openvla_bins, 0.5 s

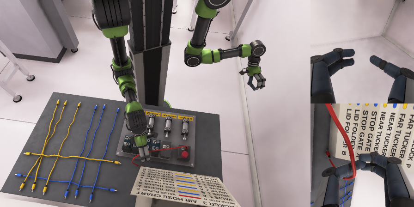R -46 274 844, 20 97 16, 19 12 -97, 0, tips 0 -1 126, 12 2 129, -12 1 129. L 595 -79 1027, 16 99 -3, 1 3 100, 31, tips 0 24 129, 12 -24 130, -12 -24 130. Base. Camera 1073, 2 -51 -86

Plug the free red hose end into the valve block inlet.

123 129 129 129 129 129 0 128 128 128 128 128 128 128 128 128 128 128 128 128 128 128 63 128 128 128 128 128 128 128 128 128 128 128 128
